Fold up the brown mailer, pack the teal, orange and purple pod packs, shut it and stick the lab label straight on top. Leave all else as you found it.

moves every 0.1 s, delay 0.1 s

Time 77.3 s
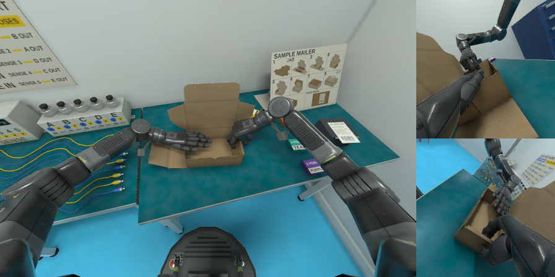C553 R531630342490600500401490496016t516531623i524562625m506562625r490541562l478540556e599598282 L481641337547587486412546493028t549395574i527356597m504346602r482355598l460377585e396595282 E500547

R504500500499500517500t501513496i499491498m500490496r500501499 Ll500500499
R504500500499500517500t501514496i498490497m499489495
R503500500499500517500t501515496i498489497m499488495l500500499 Ll500500499
R503500500500500517500i498488496m499487494r500500499 Ll501500500
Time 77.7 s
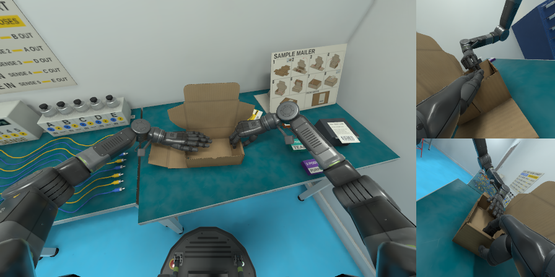C552 R532630342469595498405469497014t515533622i524562625m506562626r490542561l479540555e599602277 L481641337547587486412546493028t549395574i527356597m504346602r482355598l460377584e396595282 E500547

R502501500500500517500t502516495i498487496m500486494 Ll501501500
R501501500500500513500
Rt502517494i498486495m499485493 Ll500501501
R499500499500500503500
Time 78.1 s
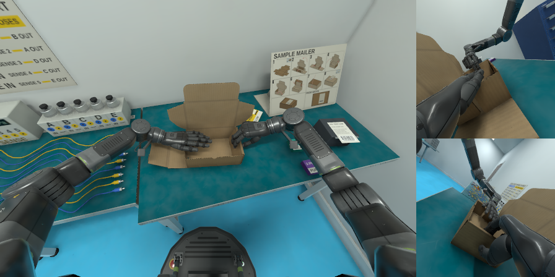C552 R532630342454589499411454497014t516533622i524562626m507562626r490541560l479540554e598605275 L481641337547587486412546493028t549395574i527356597m504346602r482355598l461378584e396595282 E500547

R499500499t501518494i497484494m498483492r499500499l500500499
Rt502519493m499483491
Rt502520493m499482491r500501499 Ll500501501
Rt503521492i498483493r500501499 Lt502500500
R499500499500500499500t503522492i498482493m499481490
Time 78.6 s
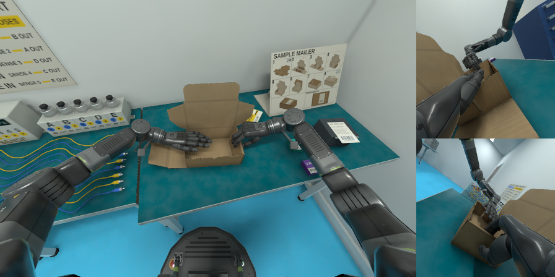C552 R532630342454589498411454497013t515534622i523562626m506562626r490542559l478540553e598605275 L481641337547587486411546493028t550395574i527356597m504346602r482355598l461379586e396595282 E500547

R498500499500500493500t503523491r500501498l500501499
R497500499501500486500t502520493i497483494m499482491l500501498 Lt501501500
R496501499501500482500t501517494i497485494m498484491r500501498 Lt500501500
R496502499501500481500t501515495i498487495m498486493 Lt499500500l499500500
